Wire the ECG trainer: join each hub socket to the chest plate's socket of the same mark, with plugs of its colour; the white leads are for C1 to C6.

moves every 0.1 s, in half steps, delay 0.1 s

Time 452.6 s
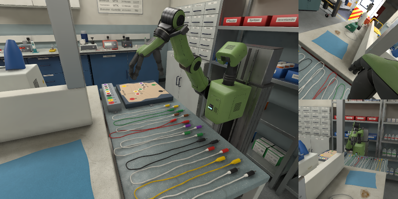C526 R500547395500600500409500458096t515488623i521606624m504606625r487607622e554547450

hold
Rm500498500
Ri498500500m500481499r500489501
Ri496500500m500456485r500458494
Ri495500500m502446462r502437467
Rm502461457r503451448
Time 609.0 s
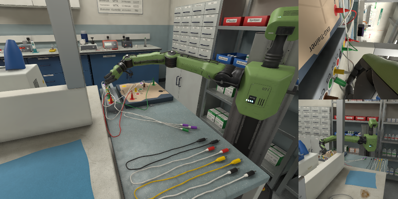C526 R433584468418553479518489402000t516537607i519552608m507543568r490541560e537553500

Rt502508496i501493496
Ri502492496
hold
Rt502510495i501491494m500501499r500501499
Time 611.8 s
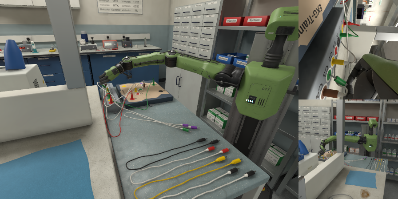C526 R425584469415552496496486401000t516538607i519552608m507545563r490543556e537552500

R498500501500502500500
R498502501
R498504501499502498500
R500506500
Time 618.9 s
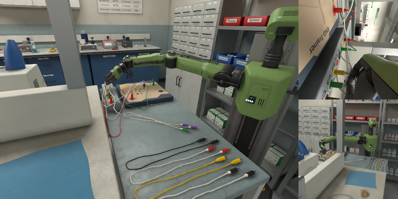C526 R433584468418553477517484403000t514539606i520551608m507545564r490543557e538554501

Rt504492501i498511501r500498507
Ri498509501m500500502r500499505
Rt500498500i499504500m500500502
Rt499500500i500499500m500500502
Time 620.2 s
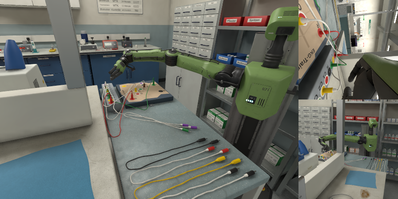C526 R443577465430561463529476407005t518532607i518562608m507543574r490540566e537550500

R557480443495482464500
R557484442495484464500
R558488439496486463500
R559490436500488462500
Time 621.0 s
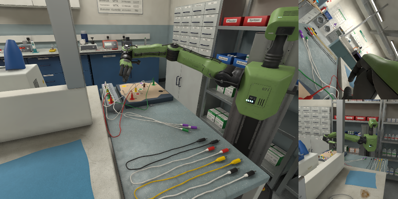C526 R470571438483585450527455415005t518532607i518562608m507543574r490540566e538541497

R566498426512498465500
R568498423516502465500
R569498423518506465500
R571500422519510468500
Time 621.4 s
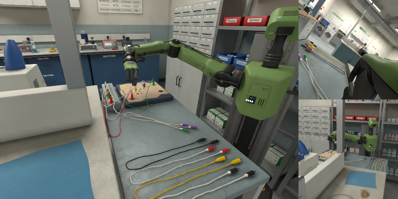C526 R485571423507590458517457411005t518532607i518562608m507543574r490540566e539534494

R569502421520514472500
R568502423523518474500
R566502426524522477500
R565502428524524482500
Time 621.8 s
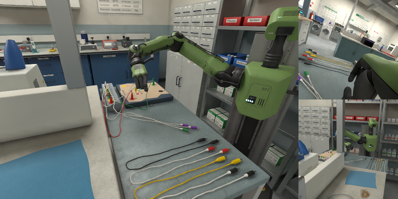C526 R498572409522593469502468405005t518532607i518562608m507543574r490540566e541525488

R562504431521528487500
R548502447518524490500
R525500473509514495500
hold
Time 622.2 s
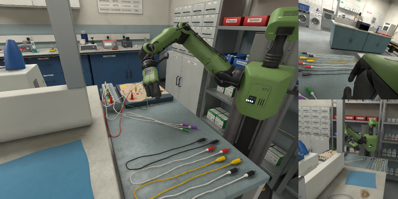C526 R513572393529594481480487403005t518532607i518562608m507543574r490540566e546512480

hold
hold
hold
R519516500502498493500
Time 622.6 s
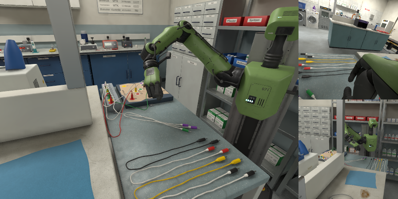C526 R513572393530594481478488403005t518532607i518562608m507543574r490540566e546512479

R539534502504496486500
R557552500505494482500
R568560501506494479500
R568572501508496479500
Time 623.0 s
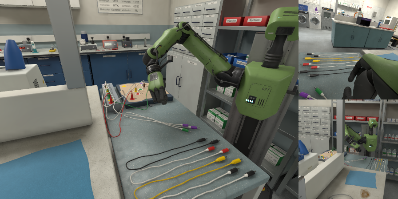C526 R520578393538591484480491402005t518532607i518562608m507543574r490540566e545514480

R559578502508500480500
R540572502506502487500
R521558501503504495500
R508534499e491514497
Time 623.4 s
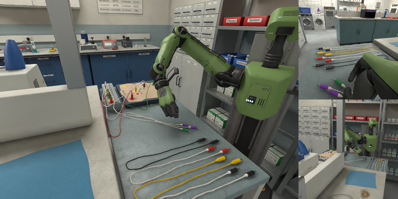C526 R533594393550586489480499402005t518532607i518562608m507543574r490540566e541519479

hold
R500502500502500499500
hold
R502500499500500500500
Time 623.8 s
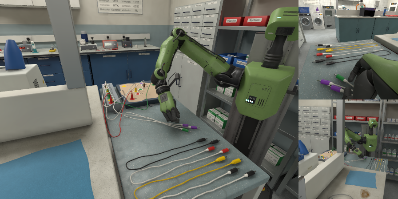C526 R534598393550586489479500402005t518532607i518562608m507543574r490540566e539520479

hold
hold
R511508501501498502500
R519520500501494504500e496502495
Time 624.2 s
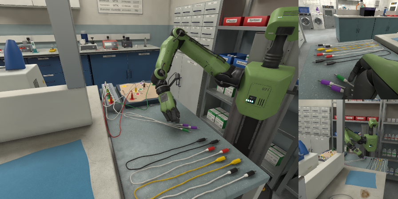C526 R534598393550586489479500402005t518532607i518562608m507543574r490540566e539520479

R521526500501494504500
R515526499501496504500
R509520501
R504518501
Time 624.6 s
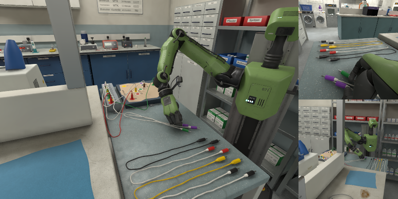C526 R538603393548587491482500402005t518532607i518562608m507543574r490540566e539521477

R501510504499500498500
R502506506498500494500
R502506508498500494500
R502508506499498496500
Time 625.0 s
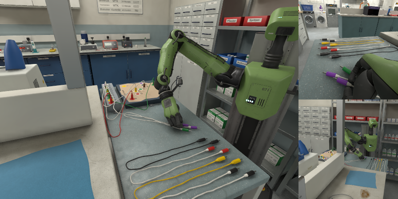C526 R538605394550586491482500402005t518532607i518562608m507543574r490540566e538523478

R501508504
R501504502501500497500
hold
hold
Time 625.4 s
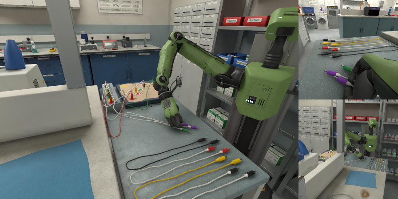C526 R539606395551585491483499401005t518532607i518562607m507543574r490540566e537525479

Ri500500501
hold
hold
hold
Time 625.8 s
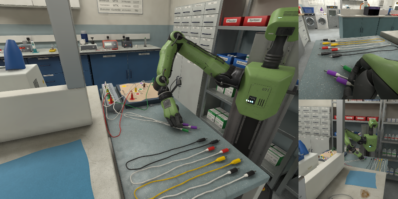C526 R539606395551585491483499401005t518532607i518562607m507543574r490540566e537525479

Rt500504500i500496501
hold
Rt500504500i499500500
Ri500502500
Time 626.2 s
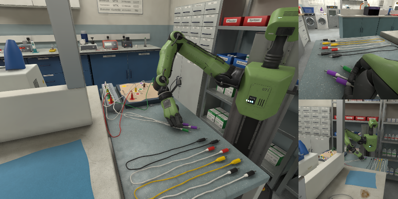C526 R539606395551585491483499401001t518535607i518560608m507543574r490540566e537525479

hold
Rt500497500i500500501
Rt500500498i500496499m500500499r500500499
Rt500502500i500497501m499500500r500499500
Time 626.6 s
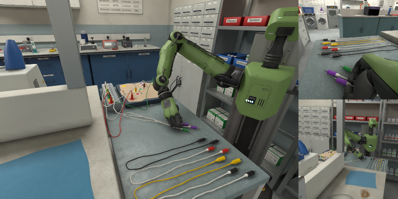C526 R539606395551585491483499401001t518536607i519561607m507543574r490540566e537525479

Rt500504500i500496501r500499500
Ri500496501m500500501r500500501
Ri500496501r500501500
Rt500499499i500498499
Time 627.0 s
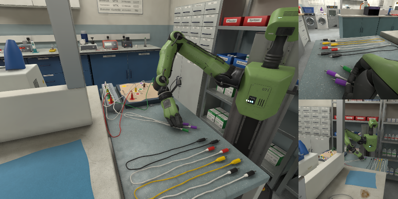C526 R538606395551585491483499401000t518539606i519557608m506543574r490540566e537525479

Rt501505496i502493496m500500498r500500498
Rt501511493i502488493m500500497r500500497
Rt502513492i503487493m500500497
Ri500487492m500500497r500500497
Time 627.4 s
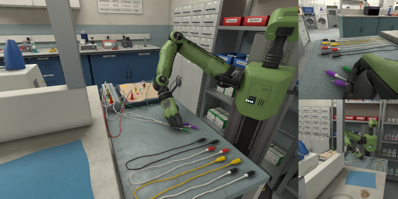C526 R538606395551585491483499401000t517538606i521556607m506543572r490540565e537525479

Rt503513492m500500497r500500497
Rm500500497r500500497
R496492501499500498500m500500497r500500497
R490474501499498498500
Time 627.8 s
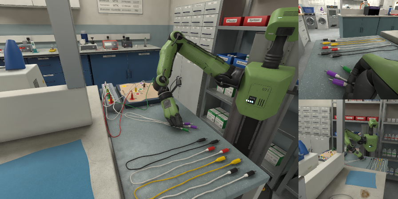C526 R539606395551585491483500401000t517539606i519555607m506543569r490541561e537525479

R474454504498494501500t502513492m500500497r500501497
R456440508494492506500
R436434510489492512500
R421434515486494515500m500501498r500501498
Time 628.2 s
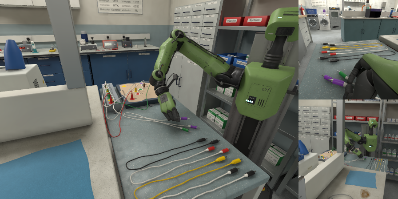C526 R533598396551586491487497401000t517539606i519555607m507543565r490541558e539522480

R411438518485496520500
R408442520485500524500
R408446520486502528500
R406450520488504529500
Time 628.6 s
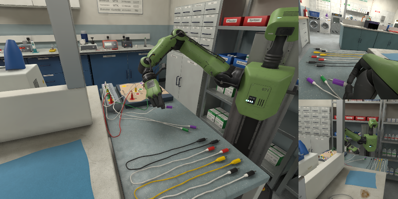C526 R515585399539591483491485402000t517539606i519555607m507544563r490542556e540522483

R404452523489506531500
R405456525492508532500
R404460527492510534500
R404464529495512535500
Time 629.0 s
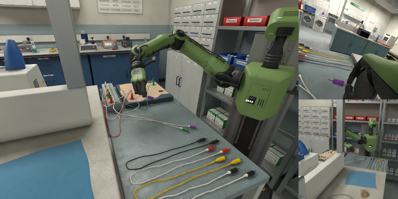C526 R494575404517595474491475404000t517539606i519555607m507544563r490542556e541522484

R404466534497512535500
R403470538497514537500
R405476544499512536500
R410484553500512534500
